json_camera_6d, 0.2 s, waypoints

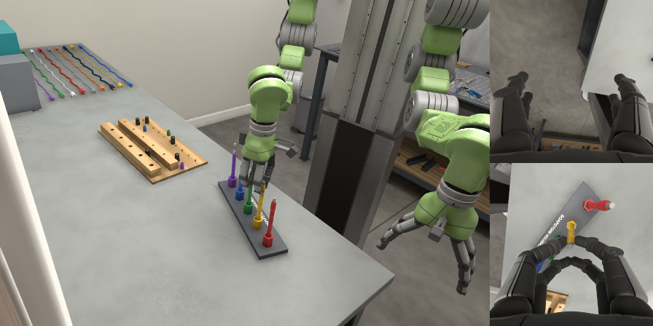R 27 53 884, -8 84 54, -43 46 -78, 7, tips 18 -12 146, 18 12 146, -18 5 143, -18 -6 143. L 339 183 677, -8 84 54, -76 -40 51, 126, tips 18 74 147, 18 -74 147, -18 -74 147, -18 74 147. Base. Camera 670, 8 -84 -54
{"right": {"position": [0.027, 0.053, 0.884], "rotation": [0.898, 0.294, -0.326, -0.432, 0.457, -0.777], "gripper": 0.007, "thumb": [0.018, -0.012, 0.146], "index": [0.018, 0.012, 0.146], "middle": [-0.018, 0.005, 0.143], "ring": [-0.018, -0.006, 0.143]}, "left": {"position": [0.339, 0.183, 0.677], "rotation": [-0.649, 0.370, -0.665, -0.757, -0.404, 0.513], "gripper": 0.126, "thumb": [0.018, 0.074, 0.147], "index": [0.018, -0.074, 0.147], "middle": [-0.018, -0.074, 0.147], "ring": [-0.018, 0.074, 0.147]}, "base": [0.000, 0.000, 0.000]}

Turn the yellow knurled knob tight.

{"right": {"position": [0.029, 0.052, 0.886], "rotation": [0.783, 0.388, -0.486, -0.616, 0.383, -0.688], "gripper": 0.000, "thumb": [0.018, -0.013, 0.146], "index": [0.018, 0.013, 0.146], "middle": [-0.018, 0.006, 0.143], "ring": [-0.018, -0.007, 0.143]}, "left": {"position": [0.339, 0.183, 0.677], "rotation": [-0.649, 0.370, -0.665, -0.757, -0.404, 0.514], "gripper": 0.126, "thumb": [0.018, 0.074, 0.147], "index": [0.018, -0.074, 0.147], "middle": [-0.018, -0.074, 0.147], "ring": [-0.018, 0.074, 0.147]}, "base": [0.000, 0.000, 0.000]}
